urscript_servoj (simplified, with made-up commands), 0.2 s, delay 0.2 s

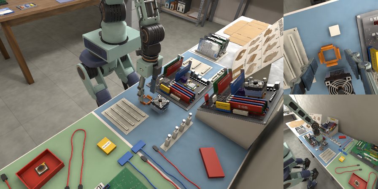R joints 25 21 7 128 -5 31 -15, 381 -118 50, 1 0 -100, -1 100 0, 67. Torso joints 312. Base. Camera 771 -612 630, -47 55 -69, 73 68 5
servoj([0.4396, 0.3596, 0.1264, 2.2417, -0.0819, 0.5368, -0.2581])
rq_move(131)
set_torso([0.312])
set_base([0.000, 0.000, 0.0000])

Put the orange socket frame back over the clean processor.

servoj([0.4491, 0.4076, 0.1293, 2.2431, -0.1045, 0.4883, -0.2450])
